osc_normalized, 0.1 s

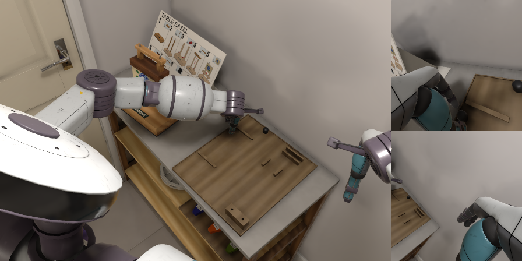R 576 -387 421, 0 0 -100, 100 0 0, 119, tips 21 -14 152, 30 130 154, 6 130 155. L 858 66 46, -4 -3 -100, -83 -56 5, 17, tips 22 -32 153, 23 -84 155, 9 -54 93. Base. Camera -27 -307 1129, 55 34 -76, 52 -86 0

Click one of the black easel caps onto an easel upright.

[0.000, 0.000, 0.000, 0.000, 0.000, 0.000, -1.00, 0.000, 0.000, 0.000, 0.000, 0.000, 0.000, 0.000, 0.000, 0.000, -0.001, -0.001, -0.014, 0.000, 0.000, 0.000, 0.72, 0.000, 0.000, 0.000, 0.000, 0.000, 0.000, 0.000, 0.000, 0.000, 0.000, 0.000, 0.000]
